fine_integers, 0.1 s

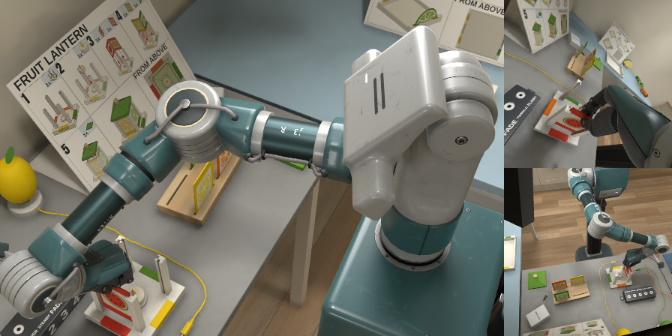R 498 31 143, -7 -10 -99, -13 -99 10, 0, tips 15 38 124, 24 51 126, 7 53 125, -10 41 61, -21 40 55. Base. Camera 40 424 1092, 28 -58 -76, -90 -43 0
49849,3129,14317,30330,-2020,-946,0,1524,3825,12411,2388,5150,12568,667,5321,12530,-961,4091,6065,-2148,3967,5495,0,0,0

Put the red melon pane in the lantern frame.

49833,3140,12974,30346,-2004,-895,0,1540,4220,12282,2388,5050,12568,641,5223,12436,-972,4060,6085,-2123,3965,5485,0,-19,0
